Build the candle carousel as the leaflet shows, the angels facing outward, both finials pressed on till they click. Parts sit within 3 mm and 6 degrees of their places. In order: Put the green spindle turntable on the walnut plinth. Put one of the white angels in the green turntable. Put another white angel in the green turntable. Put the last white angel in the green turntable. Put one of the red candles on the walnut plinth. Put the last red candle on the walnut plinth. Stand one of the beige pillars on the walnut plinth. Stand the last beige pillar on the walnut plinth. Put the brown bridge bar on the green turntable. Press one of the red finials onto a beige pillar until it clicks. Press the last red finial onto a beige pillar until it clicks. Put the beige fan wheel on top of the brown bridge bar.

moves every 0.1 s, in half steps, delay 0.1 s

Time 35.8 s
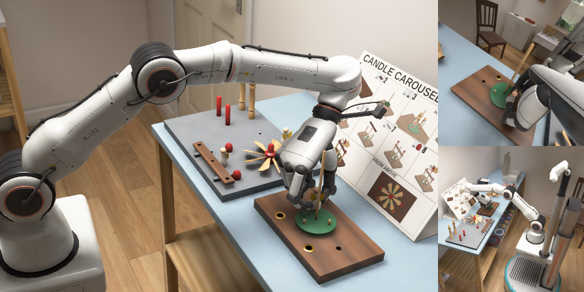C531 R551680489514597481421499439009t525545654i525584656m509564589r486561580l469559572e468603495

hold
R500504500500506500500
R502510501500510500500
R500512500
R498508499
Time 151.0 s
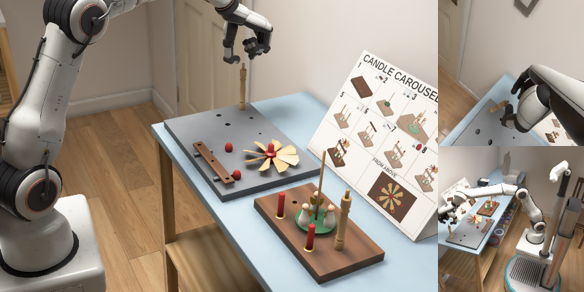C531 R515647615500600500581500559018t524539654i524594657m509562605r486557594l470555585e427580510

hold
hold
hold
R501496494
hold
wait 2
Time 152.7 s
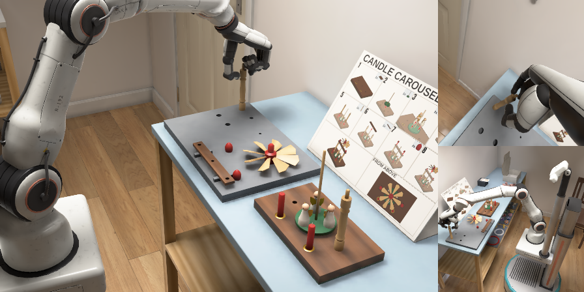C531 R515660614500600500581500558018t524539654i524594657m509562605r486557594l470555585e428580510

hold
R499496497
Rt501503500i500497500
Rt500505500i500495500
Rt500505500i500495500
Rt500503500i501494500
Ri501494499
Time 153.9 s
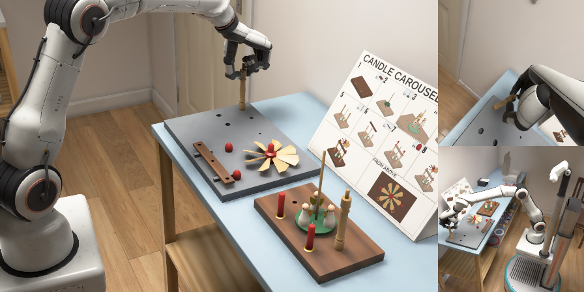C531 R515659614500600500581500558006t524546655i525583657m509561605r486557594l470555585e428580510

Rt501507497i501493496m500500496r500500496l501500496
Rt501510496i502491495m500500495r500500496
Rm500500495r500500496l501501496
Rt501510496i502491496m500500495r500500496l501501496
Rt501510497m500500496r500501496
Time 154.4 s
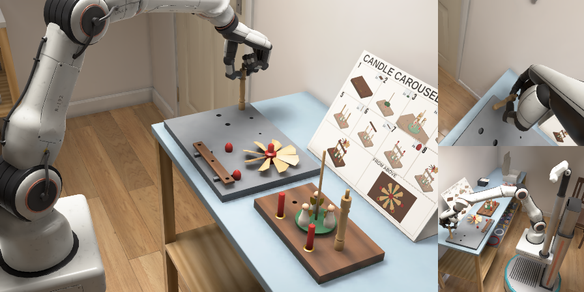C531 R515660614500600500581500558003t524547654i526582656m509561598r486557588l470556579e428580510

Rm500500496r500501496l500501497
Rm500500496r500501496l500501497
Ri501490496m500500496r500501496l500501497
R499490497m500501496r500501496l500501497
R499482497
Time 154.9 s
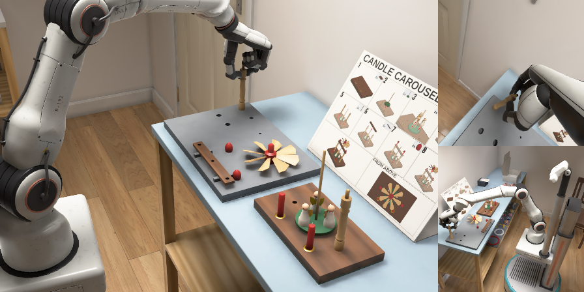C531 R515659614500600500581500558003t524548654i526582656m509562591r486558582l469558574e428580510

R499474497m500502498r499502498l500501498
R499470497
R499462497
R499460497
R499470497
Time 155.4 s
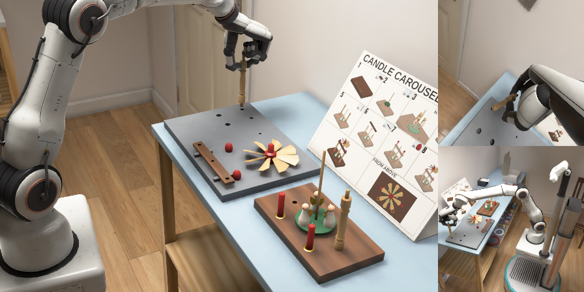C531 R515651614500600500581500558004t524548654i526582657m509564589r486560580l469559572e427579509

hold
hold
hold
R500480496
R499466488
R494466464
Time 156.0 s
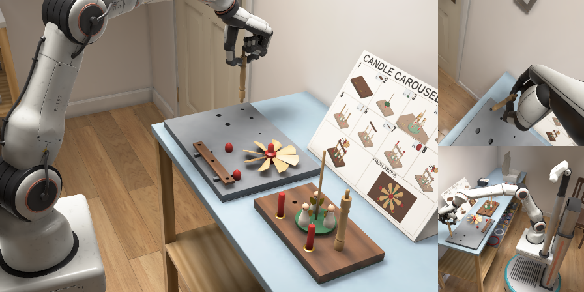C531 R515647614500600500581500558004t524548654i526582657m509564589r486560580l469559572e427579509

R489476436
R487486415
R487494402
R488498398
R492498396
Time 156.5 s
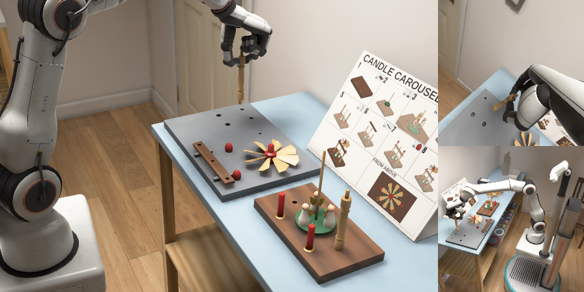C531 R513643594501600501581499558004t524548654i526582657m509564589r486560580l469559572e417571492

R495498395
R496498395
R503498396
R509498397
R516500395
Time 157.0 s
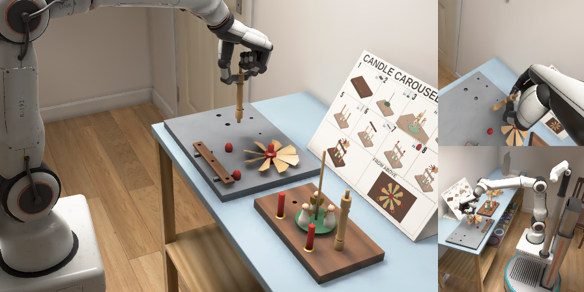C531 R513643566501600501581499558004t524548654i526582657m509564589r486560580l469559572e405567478

R519498399
R526498402498500499500
R532498400
R537500403
R542500405
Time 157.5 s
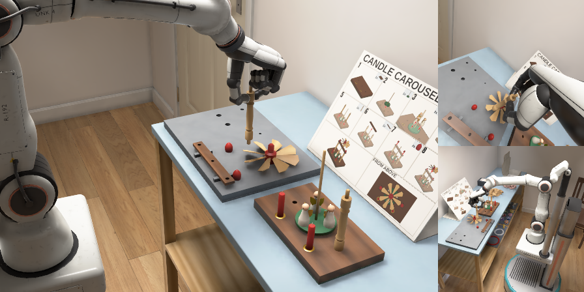C531 R520643539501600501581498558004t524548654i526582657m509564589r486560580l469559572e401567474

R547498409
R549498410
R552500414
R554500413
R552502418
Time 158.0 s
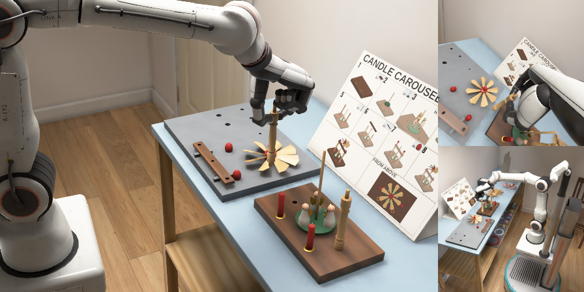C531 R533643515501600501581498559004t524548654i526582657m509564589r486560580l469559572e409567475

R546508431
R534520449
R522532466
R509532484
R502528496
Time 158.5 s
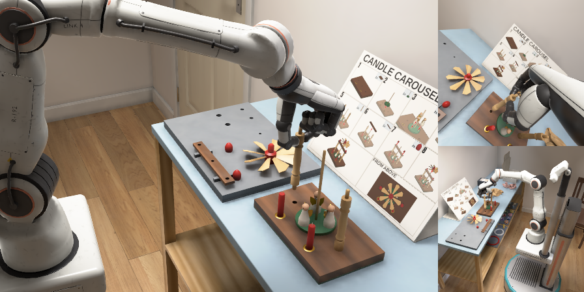C531 R543648500501600501581499559004t524548654i526582657m509564589r486560580l469559572e417569474

R497518501
R497510501
R498504499
R498504499
hold
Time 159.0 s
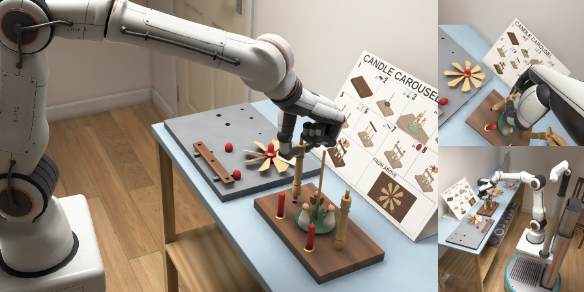C531 R544653500501600500581499558004t524548654i526582657m509564589r486560580l469559572e417569474

hold
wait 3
R497500503
hold
hold
hold
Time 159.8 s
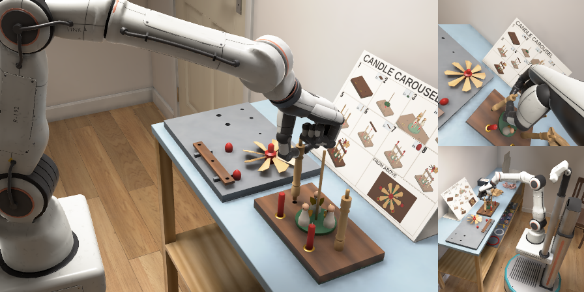C531 R543653500501600500581499558004t524548654i526582657m509564589r486560580l469559572e417569474

R498500499
R498504499
R498506499
R498504499
R498504499
R498506499
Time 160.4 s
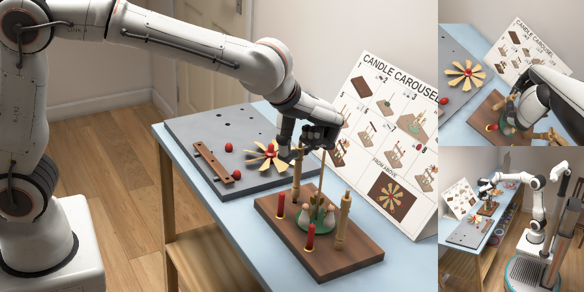C531 R543654500501600500581499558004t524548654i526582657m509564589r486560580l469559572e418569474

R498508499
R498508499
hold
hold
hold
